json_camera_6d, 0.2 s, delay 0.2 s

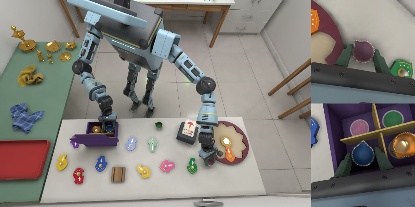R -320 174 1111, -1 89 46, -100 1 -4, 55. L 350 375 1027, 28 83 48, -85 45 -27, 49. Base. Camera 1096, 3 -48 -88
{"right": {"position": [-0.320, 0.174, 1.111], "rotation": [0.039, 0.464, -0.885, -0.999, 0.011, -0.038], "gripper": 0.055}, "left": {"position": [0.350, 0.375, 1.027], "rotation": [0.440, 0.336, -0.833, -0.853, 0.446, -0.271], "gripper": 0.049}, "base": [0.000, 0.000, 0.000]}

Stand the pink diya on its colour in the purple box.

{"right": {"position": [-0.320, 0.171, 1.107], "rotation": [0.039, 0.463, -0.885, -0.999, 0.011, -0.038], "gripper": 0.055}, "left": {"position": [0.350, 0.372, 1.023], "rotation": [0.440, 0.334, -0.834, -0.853, 0.445, -0.271], "gripper": 0.040}, "base": [0.000, 0.000, 0.000]}
